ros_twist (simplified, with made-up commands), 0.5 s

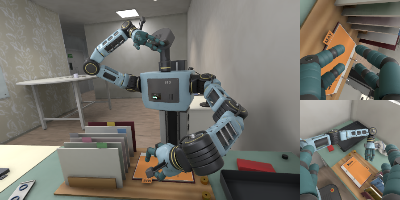R 257 2 523, 42 76 -49, 89 -44 9, 112, tips 19 -66 131, 19 66 131, -19 66 131, -19 -66 131. L 524 115 118, -40 -71 -58, -28 -51 82, 15, tips 19 16 131, 19 -16 131, -19 -17 131, -19 16 131. Base. Camera 896 298 438, -87 -43 -24, -43 90 -6

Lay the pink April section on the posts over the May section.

right_twist: {linear: {x: 0.000, y: 0.000, z: 0.000}, angular: {x: 0.00, y: 0.00, z: 0.00}}
right_gripper: {position: 0.112}
right_thumb: {thumb_x: 0.000, thumb_y: 0.000, thumb_z: 0.000}
right_index: {index_x: 0.000, index_y: 0.000, index_z: 0.000}
right_middle: {middle_x: 0.000, middle_y: 0.000, middle_z: 0.000}
right_ring: {ring_x: 0.000, ring_y: 0.000, ring_z: 0.000}
left_twist: {linear: {x: -0.001, y: -0.007, z: 0.018}, angular: {x: 0.00, y: -0.12, z: -0.03}}
left_gripper: {position: 0.002}
left_thumb: {thumb_x: 0.000, thumb_y: -0.014, thumb_z: -0.004}
left_index: {index_x: 0.000, index_y: 0.020, index_z: -0.006}
left_middle: {middle_x: 0.000, middle_y: 0.020, middle_z: -0.006}
left_ring: {ring_x: 0.000, ring_y: -0.020, ring_z: -0.006}
cmd_vel: {linear: {x: 0.000, y: 0.000}, angular: {z: 0.000}}
